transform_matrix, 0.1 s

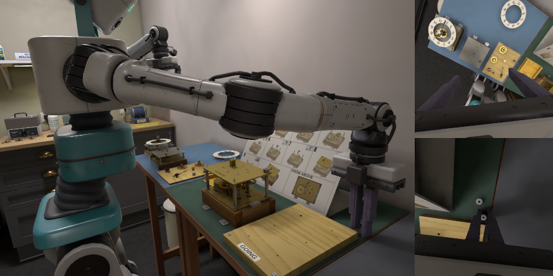R 531 -499 14, 0 0 -100, 0 -100 0, 13. L 353 239 317, 0 0 -100, 61 -79 0, 128. Base. Camera 1 -772 357, 46 86 -21, 87 -49 -7
right matrix: 1.000 0.003 -0.004 0.531 0.003 -1.000 0.003 -0.499 -0.004 -0.003 -1.000 0.014; gripper: 0.013
left matrix: 0.795 0.607 0.003 0.353 0.607 -0.795 0.002 0.239 0.004 0.000 -1.000 0.317; gripper: 0.128
base: 0.000 0.000 0.000

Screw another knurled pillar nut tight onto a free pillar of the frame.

right matrix: 1.000 0.002 -0.003 0.531 0.002 -1.000 0.003 -0.499 -0.003 -0.003 -1.000 0.030; gripper: 0.000
